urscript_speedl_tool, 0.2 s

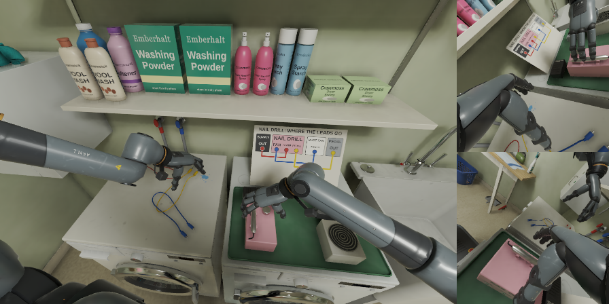R 122 564 308, 1 100 -1, -99 1 11, 96, tips 17 -21 118, 30 113 119, 6 115 120, -19 114 117. L -146 487 407, -1 100 0, -73 0 -69, 96, tips 17 13 122, 29 -106 123, 6 -107 125, -18 -107 121. Base. Camera 704, 0 66 75, 100 0 0

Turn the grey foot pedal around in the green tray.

speedl(in_tool([0.000, 0.000, -0.003, 0.00, 0.00, 0.00]), a=5) # right
rq_move(0) # right
set_thumb([0.000, 0.000, 0.000]) # right
set_index([0.000, 0.000, 0.000]) # right
set_middle([0.000, 0.000, 0.000]) # right
set_ring([0.000, 0.000, 0.000]) # right
speedl(in_tool([0.000, 0.000, 0.000, 0.00, 0.00, 0.00]), a=5) # left
rq_move(0) # left
set_thumb([0.000, 0.000, 0.000]) # left
set_index([0.000, 0.000, 0.000]) # left
set_middle([0.000, 0.000, 0.000]) # left
set_ring([0.000, 0.000, 0.000]) # left
set_base([0.000, 0.000, 0.00])
